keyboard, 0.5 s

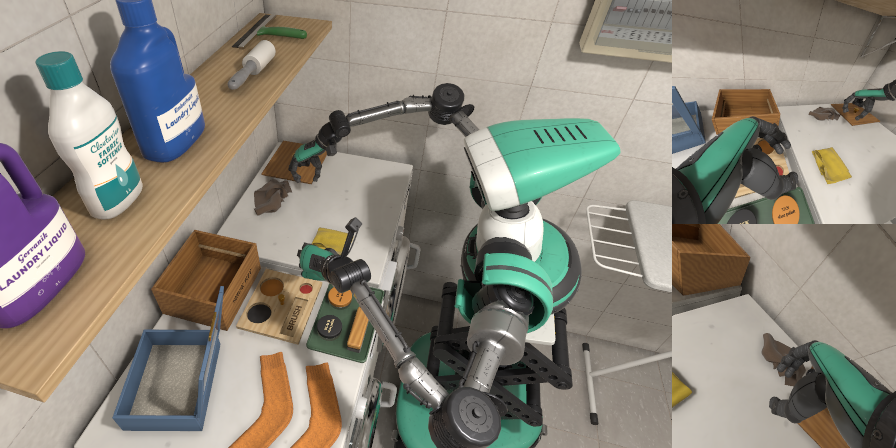R -94 916 1149, 0 100 0, -100 0 5, 38, tips 15 20 124, 24 74 125, 6 73 125, -10 40 66, -22 39 59. L -30 832 744, 19 71 68, 96 1 -28, 36, tips 15 -22 124, 24 -72 125, 6 -72 126, -10 -40 66, -22 -39 59. Base. Camera 1043, 0 70 71, 100 0 0

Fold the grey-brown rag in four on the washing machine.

R> a10 f5 w54 e11 x1
